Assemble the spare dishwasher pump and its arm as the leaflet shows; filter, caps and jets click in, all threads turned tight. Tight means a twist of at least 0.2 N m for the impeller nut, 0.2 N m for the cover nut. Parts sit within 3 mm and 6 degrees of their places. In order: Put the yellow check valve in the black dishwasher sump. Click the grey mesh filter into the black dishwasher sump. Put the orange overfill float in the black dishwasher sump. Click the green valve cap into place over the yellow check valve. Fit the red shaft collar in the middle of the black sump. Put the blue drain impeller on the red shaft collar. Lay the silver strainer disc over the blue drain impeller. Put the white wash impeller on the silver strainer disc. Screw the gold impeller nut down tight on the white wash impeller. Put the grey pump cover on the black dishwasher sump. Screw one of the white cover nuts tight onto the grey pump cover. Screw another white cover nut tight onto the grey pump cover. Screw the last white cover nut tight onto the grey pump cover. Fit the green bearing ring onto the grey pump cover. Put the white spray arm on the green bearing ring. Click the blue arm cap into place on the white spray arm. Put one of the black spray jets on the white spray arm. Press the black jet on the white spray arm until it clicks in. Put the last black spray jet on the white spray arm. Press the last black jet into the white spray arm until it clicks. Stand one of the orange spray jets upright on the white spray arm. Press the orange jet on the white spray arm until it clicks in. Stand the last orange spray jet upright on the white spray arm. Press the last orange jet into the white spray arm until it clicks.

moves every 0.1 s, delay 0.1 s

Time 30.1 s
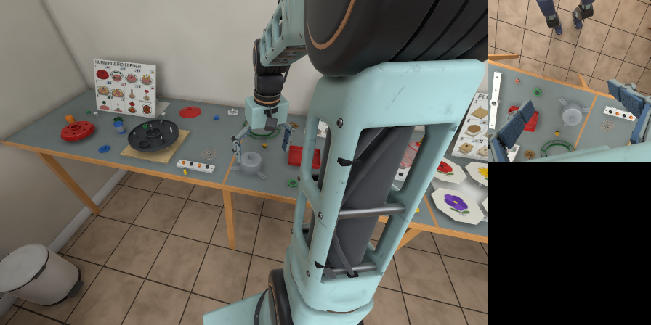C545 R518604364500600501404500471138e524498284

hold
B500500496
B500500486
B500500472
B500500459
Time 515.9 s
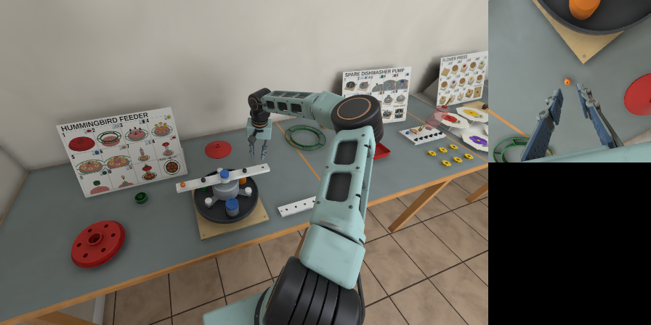C545 R521655419501600506400500508031e563563342

R502509500497495499500
R501503500
hold
hold
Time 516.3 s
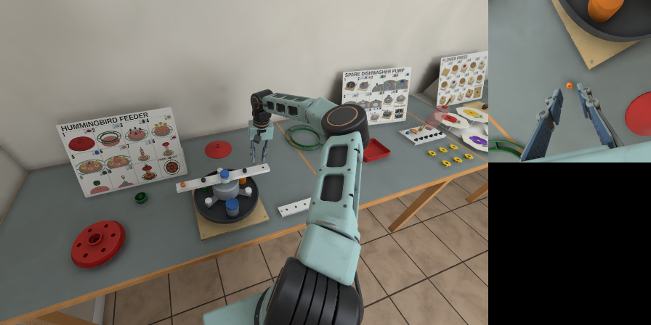C545 R522659419500600499400500497031e561568344

R500506500501500500500
R499513499
R500517499
R500517500500499501500
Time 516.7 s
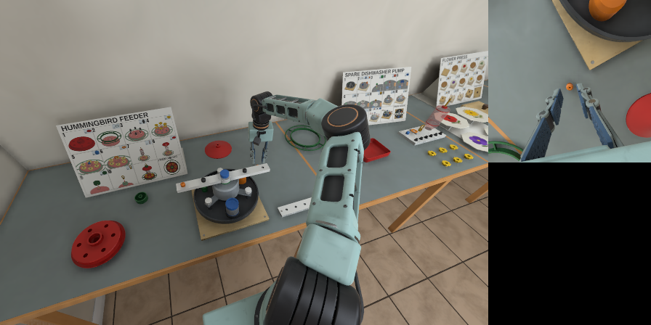C545 R522662419500600500400500497031e562569344

R500516500
R500513500
R499507500
R500502500
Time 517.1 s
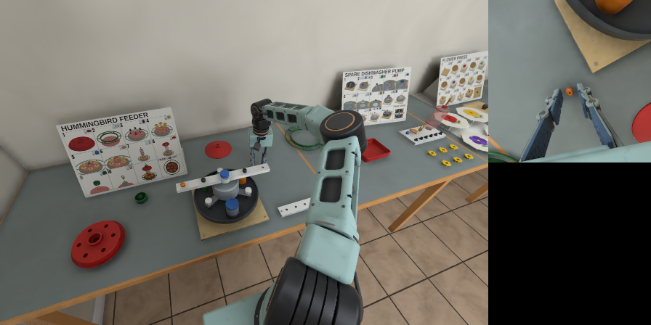C545 R522669418499600500400499496031e562572345

hold
R500500499500500500469
hold
hold
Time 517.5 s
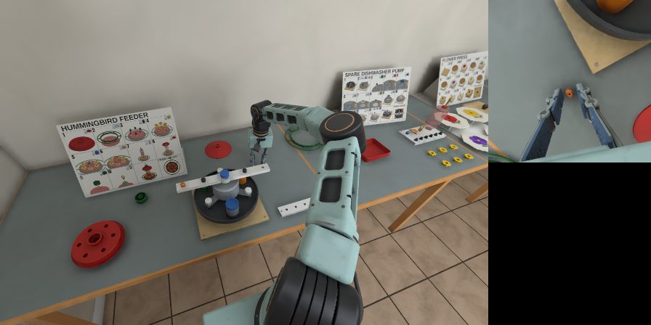C545 R522669418499600500400499496025e562573345

hold
hold
hold
R500494500
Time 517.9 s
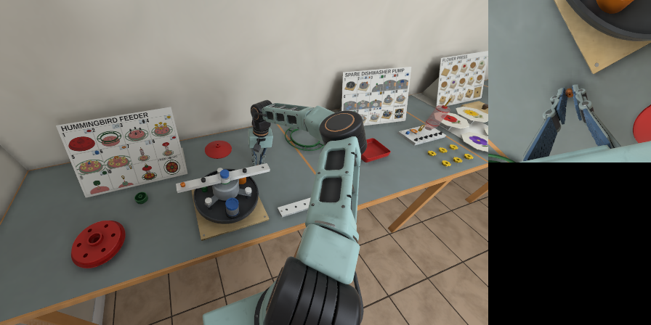C545 R522669418499600500400499496014e562573345

R500485500
R500473498500499500500
R500461493500497500500
R501452486500494500500
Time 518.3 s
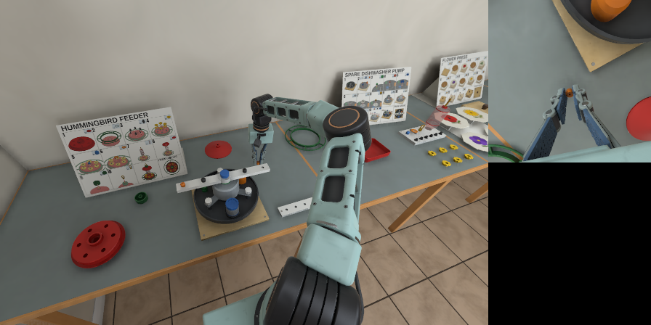C545 R522661417499600501400499495014e563569344

R500451479500491500500
R500455473499489500500
R500457467499486500500
R500460463499484500500
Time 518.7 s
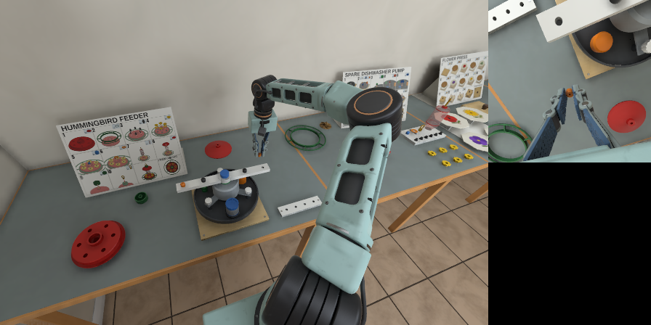C545 R521640408500600502402500481014e568555336

R500463460499483500500
R500468460498483500500
R500476462498484500500
R500487470499487500500
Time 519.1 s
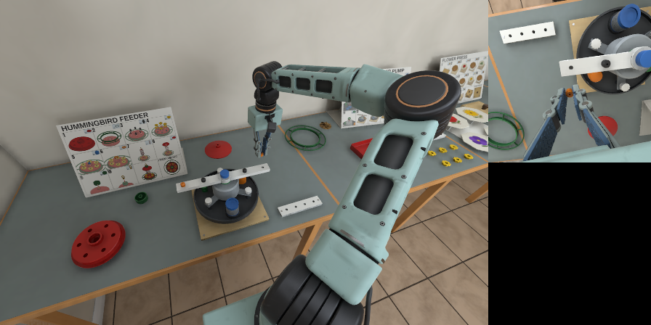C545 R521625391500600501410500457014e576542324

R500501482499492500500
R500508492498496500500
hold
R500501499
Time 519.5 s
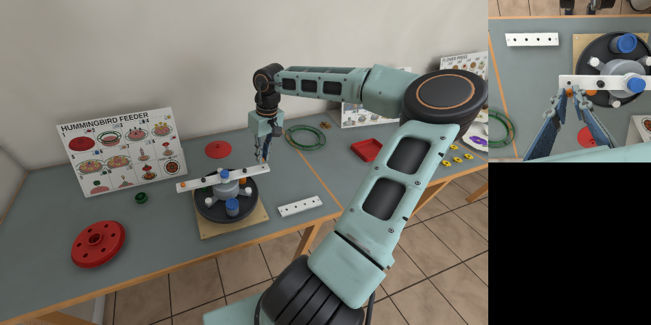C545 R521625383500600500415500447014e579540319

hold
hold
R501505497
R502509494
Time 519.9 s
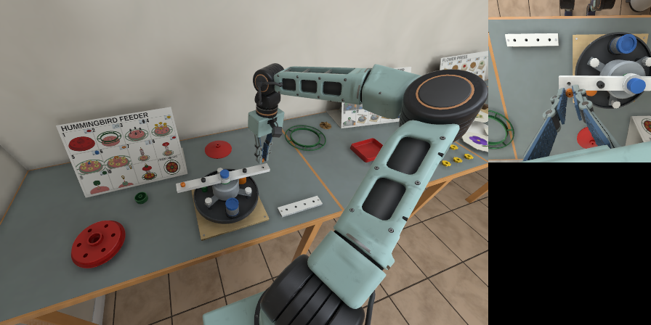C545 R521625383500600500415500448014e579540319

R503510495
R503509497
R501508498e505506500
R500506499
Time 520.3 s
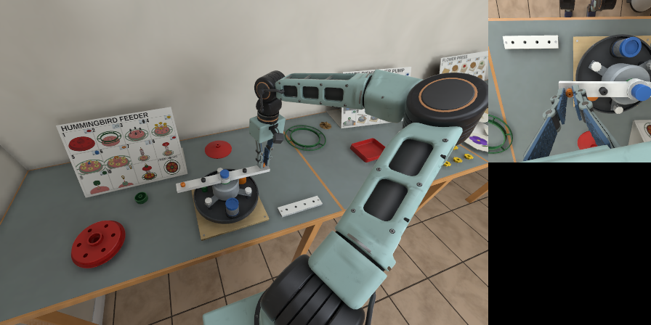C545 R522629381500600500415500448014e581541319

R500503500
hold
hold
R499499500
R499497500500500501510
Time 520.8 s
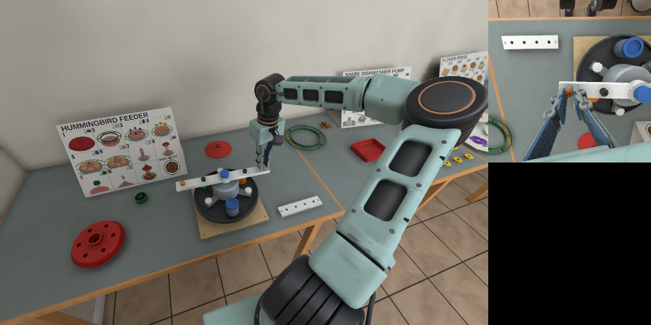C545 R522630381500600500415500448014e581542319

R499498500500500501504
hold
hold
hold
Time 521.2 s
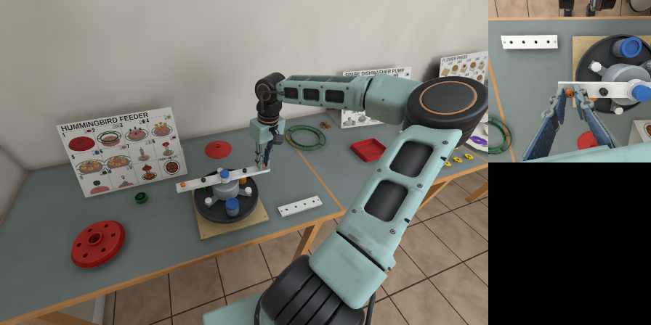C545 R522630381499600500415499448019e582542319

hold
hold
R501500501
R502500501
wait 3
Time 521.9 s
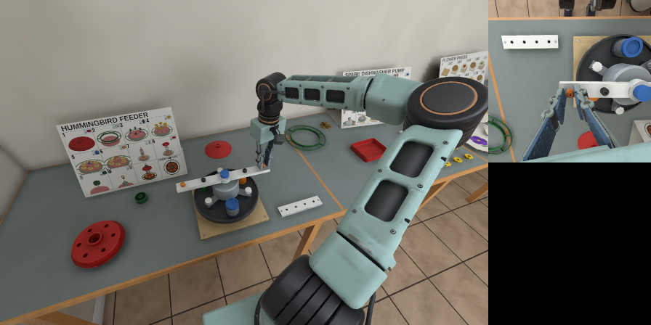C545 R523630381499600500415499448019e582542319

hold
R500500500500500500494
hold
R499500500
hold
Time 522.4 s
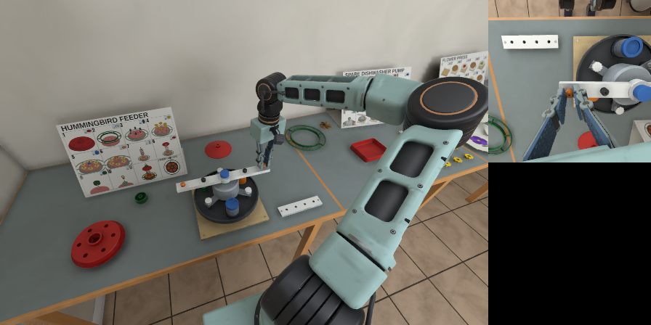C545 R523630381499600500415499448016e582542319

R500500500500500500492
R500500500500500500492
R500500500500500500492
hold
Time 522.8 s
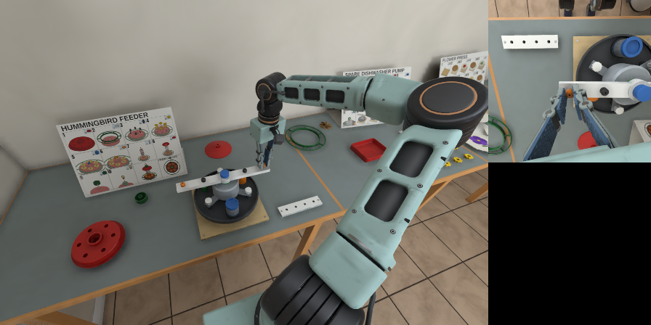C545 R522630381499600500415499448015e582542319

hold
hold
R500500499501503499500
R500500499502506499500
R500500499503507500500
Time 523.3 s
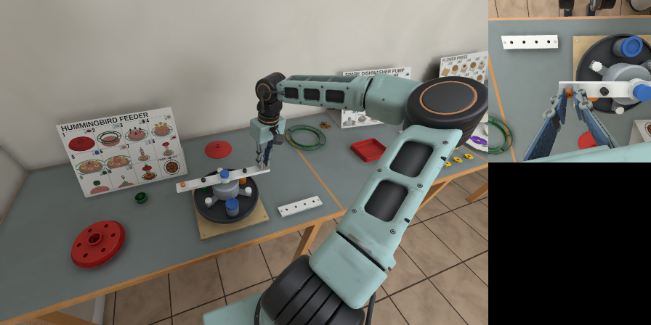C545 R522630381500600500414500449015e581542318

R500500500502507500500
R499500500502507500500
R499501500502507499500
R500500499502507499500
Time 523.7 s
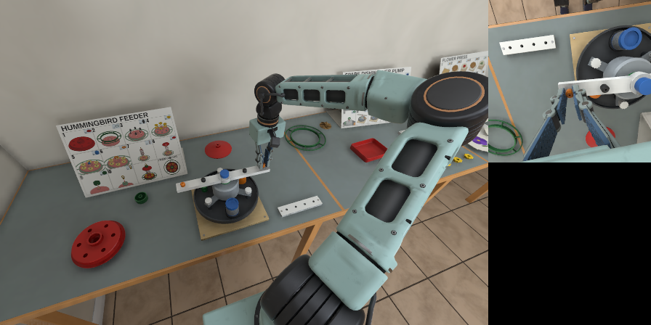C545 R522630381500600504409502459015e581539317

R500500499502507499500
R500501499502507500500
R499501500502507500500
hold
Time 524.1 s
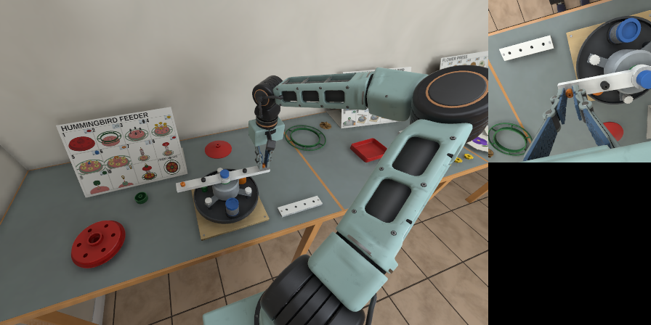C545 R522630381502600507405504469015e580537316

hold
R500500500
hold
R500500500500501500510
R500500500500501500506
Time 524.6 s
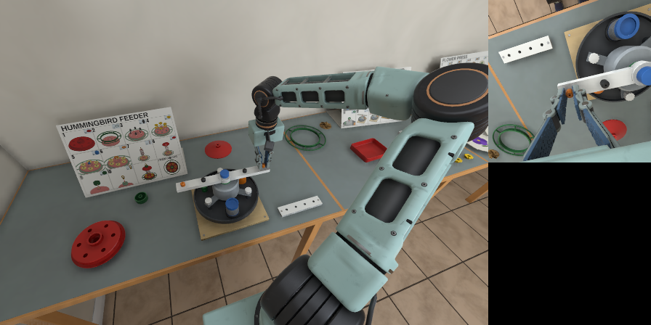C545 R522630381503600508404505472015e580536315

R500500500500500500500
hold
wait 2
R500500500500500500525
hold
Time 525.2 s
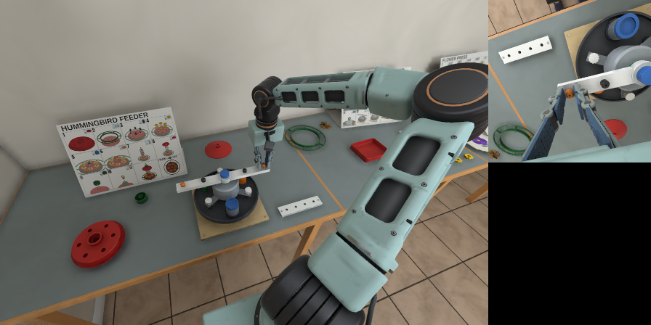C545 R522630381503600508404505473021e580536315

hold
hold
hold
hold
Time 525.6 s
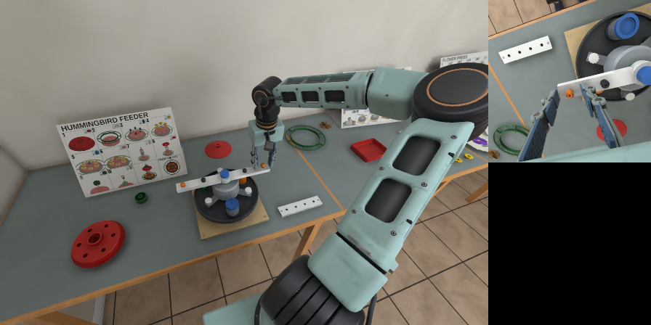C545 R522630381503600508404505473046e580536315

R500496500
R500490500
R501486500499502502500
R503486500497505506500
R504491501495508510500
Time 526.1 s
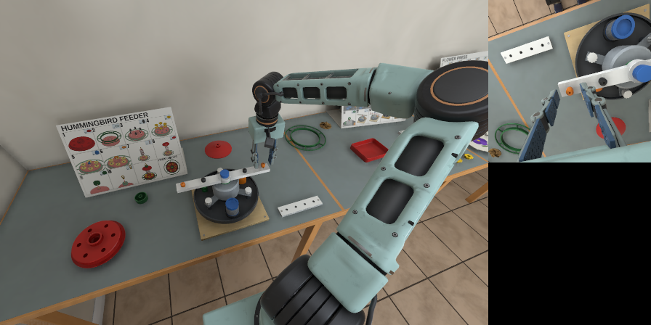C545 R522626381502600508404504474046e580535314

R505496502495511512500
R506499502495512513500
R506500500496512514500
R506500500497513514500
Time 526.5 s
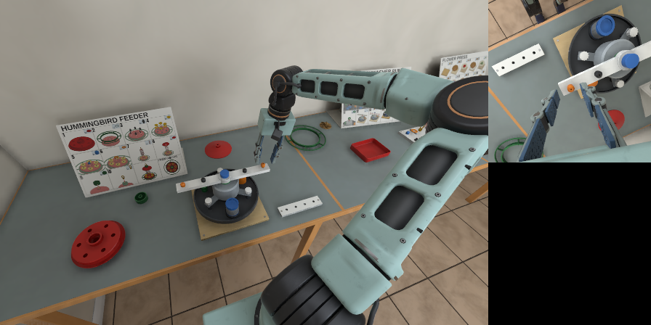C545 R524624381486599502402486489046e587540311

R505501500498513514500
R505502499499513514500
R505502498500513514500
R506502497502513514500
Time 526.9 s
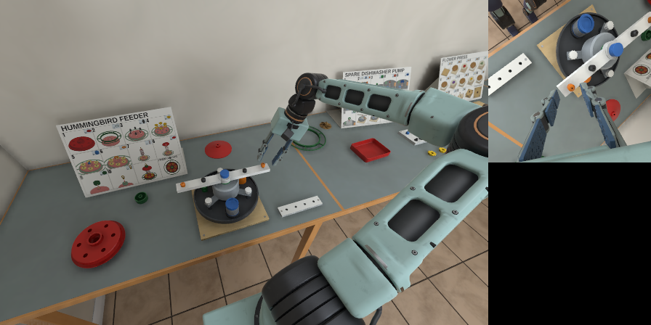C545 R527624381465594504407465508046e596547304

R505502496503513513500
R505503496503513513500
R504503496504512514500
R504504495504512514500
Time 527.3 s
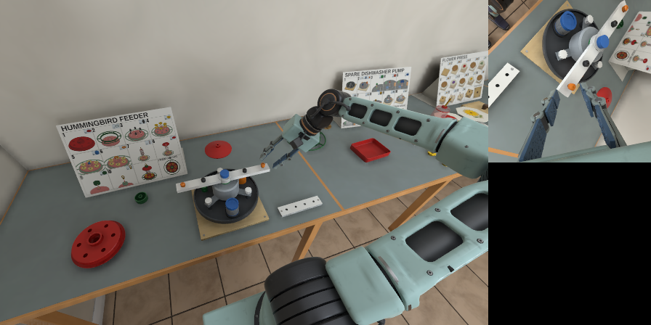C545 R529625379449584516419446524046e605554291

R504504494505513513500
R503504494506513513500
R502504494506512513500
R502505495507512513500
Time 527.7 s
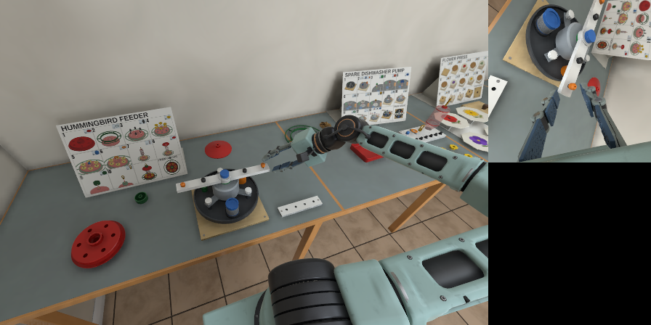C545 R530627377438571534437429533046e612564276

R501506495508512513500
R501505494508511512500
R500506494509512512500e502526467
R500506494510512512500e500529467
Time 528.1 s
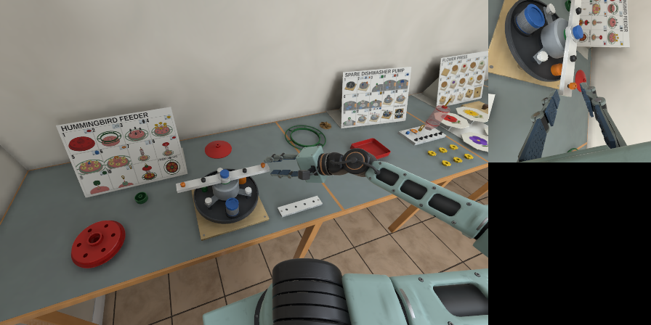C545 R531630375434554553458416533046e615576261

R499506494510511511500
R499507495511510511500
R498508496512510511500
R498507497512509511500
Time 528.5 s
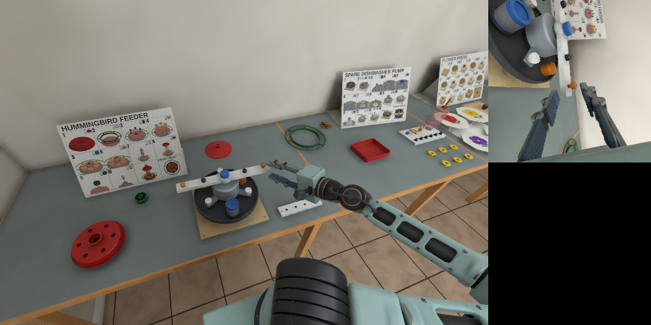C545 R531633372437532571478405524046e614592247

R497507497512509510500
R497507498512508509500
R498504499509506506500
R499501500
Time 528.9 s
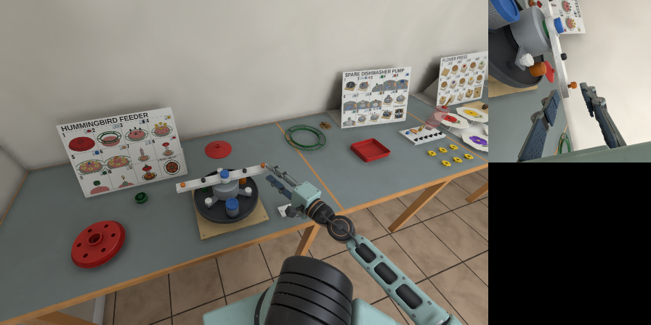C545 R529636371445508583496400507046e601625232

hold
R500501500500499500500
hold
hold
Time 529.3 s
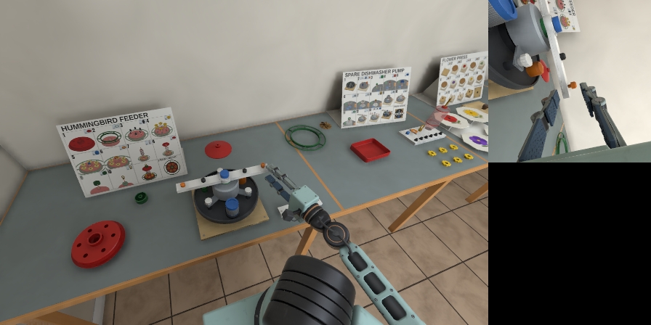C545 R529636371446504584498400503046e595633229

hold
R496502504
R492503509
R490503512
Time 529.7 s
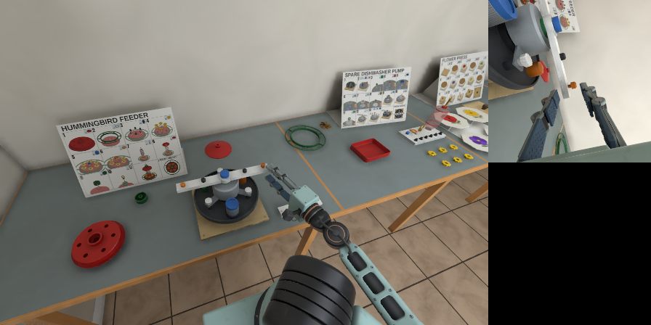C545 R528637372446503584498400503046e596633230

R490501513
R492501513
R493501511
R496500507
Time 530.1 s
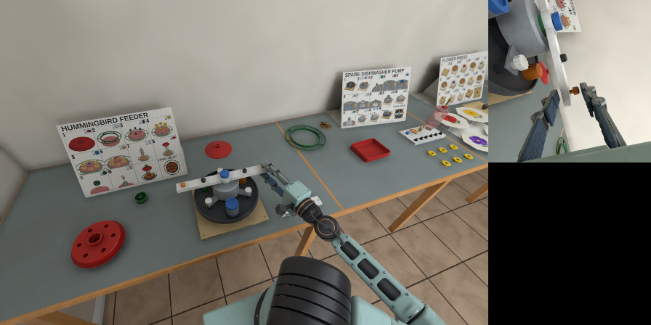C545 R524637377446504584498400503046e603627241

R498500503500501500460
R499500501500501500460
R499500501500500500460e504493505
R500500500500500500466e503495502
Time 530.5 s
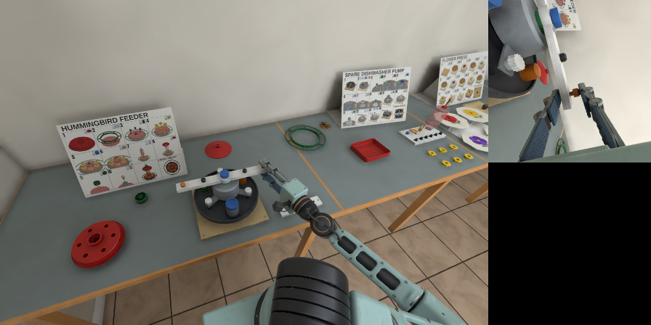C545 R523637379447503584498400503033e606623247

Re502497500
Re502496501
hold
R500500500e502497501
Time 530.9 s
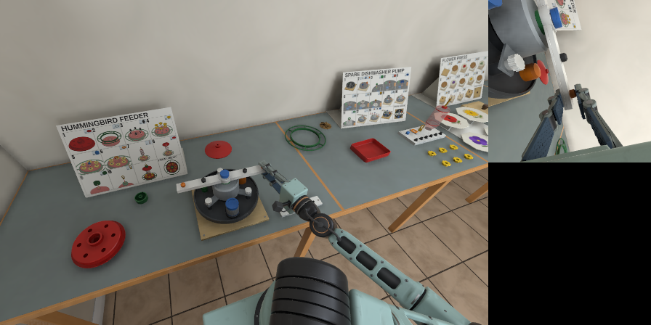C545 R523637379447503584498400503024e608621248

R501500499500500500508e502496500
Re503494502
R499500500e503494504
Re502496503
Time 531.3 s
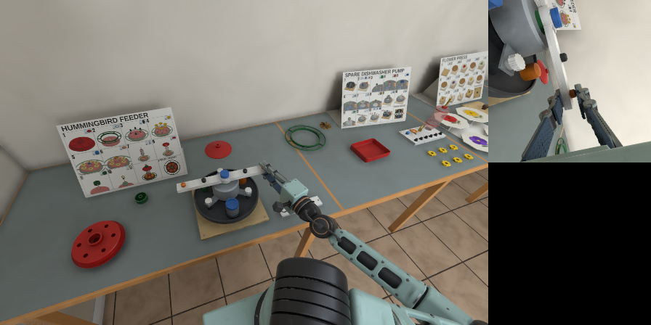C545 R524637379447503585498400503025e609619248

hold
R500500500
hold
R500499500500499501500e500502499
R499498501500498501500e496510497
